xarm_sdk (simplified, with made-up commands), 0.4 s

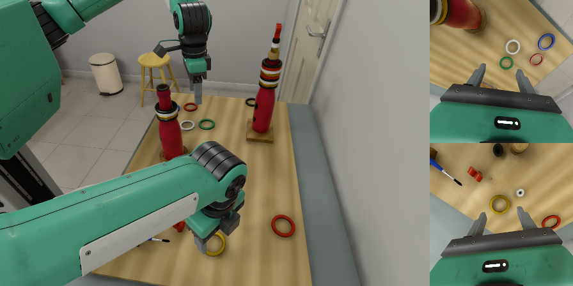R 647 -239 66, 1 1 -100, 64 76 1, 71. L 554 149 167, -1 0 -100, -33 95 0, 70. Base. Camera 659 -464 542, -5 73 -69, 100 8 1
right.set_servo_cartesian([646.6, -239.4, 65.6, 179.5, 0.0, 139.9])
right.set_gripper_position(545)
left.set_servo_cartesian([554.4, 148.5, 166.8, 180.0, -0.6, -161.0])
left.set_gripper_position(541)
base.move(0.0, 0.0, 0.0)

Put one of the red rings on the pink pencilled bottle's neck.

right.set_servo_cartesian([646.6, -239.2, 65.4, 179.5, 0.0, 139.9])
left.set_servo_cartesian([535.4, 230.4, 107.3, 179.9, -0.7, -160.5])
base.move(0.1, 0.0, 0.0)
